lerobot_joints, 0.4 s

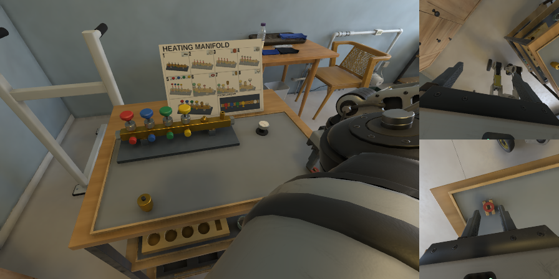R joints 67 134 -104 120 -91 56 19, 94 -534 847, 0 0 -100, 58 82 0, 40. L joints -25 125 38 116 122 -83 43, 364 275 1073, 0 0 -100, 0 -100 0, 110. Torso joints 392. Base. Head -47 43. Camera 97 -60 1270, 50 -53 -69, -73 -69 0
{"right_j1.pos": 67.4, "right_j2.pos": 134.1, "right_j3.pos": -103.7, "right_j4.pos": 119.9, "right_j5.pos": -90.6, "right_j6.pos": 56.4, "right_j7.pos": 19.2, "right_grip.pos": 37, "left_j1.pos": -25.0, "left_j2.pos": 125.4, "left_j3.pos": 38.1, "left_j4.pos": 115.5, "left_j5.pos": 122.0, "left_j6.pos": -83.3, "left_j7.pos": 42.7, "left_grip.pos": 100, "t1.pos": 392.0, "forward.pos": 0.0, "left.pos": 0.0, "turn_left.pos": 0.0, "pan.pos": -46.7, "tilt.pos": 43.3}

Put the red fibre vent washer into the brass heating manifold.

{"right_j1.pos": 67.3, "right_j2.pos": 134.3, "right_j3.pos": -104.0, "right_j4.pos": 119.9, "right_j5.pos": -90.7, "right_j6.pos": 56.1, "right_j7.pos": 18.5, "right_grip.pos": 37, "left_j1.pos": -25.0, "left_j2.pos": 125.4, "left_j3.pos": 38.1, "left_j4.pos": 115.5, "left_j5.pos": 122.0, "left_j6.pos": -83.3, "left_j7.pos": 42.7, "left_grip.pos": 100, "t1.pos": 391.9, "forward.pos": 0.0, "left.pos": 0.0, "turn_left.pos": 0.0, "pan.pos": -46.6, "tilt.pos": 43.3}
